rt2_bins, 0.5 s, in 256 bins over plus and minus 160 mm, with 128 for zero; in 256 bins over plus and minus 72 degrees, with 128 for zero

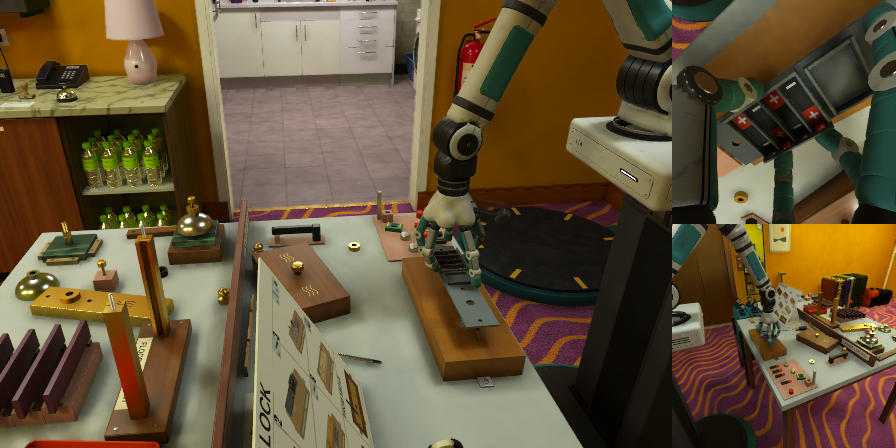R 491 103 95, -1 1 -100, 100 0 -1, 58, tips 0 -39 146, 89 -29 145, 22 29 146, -22 29 146, -89 -29 145. Base. Camera 810 996 662, -9 -88 -47, -99 11 -1

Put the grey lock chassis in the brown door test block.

0 129 128 118 128 128 128 186 128 128 127 128 128 128 128 128 128 128 128 128 128 128 128 128 128 128
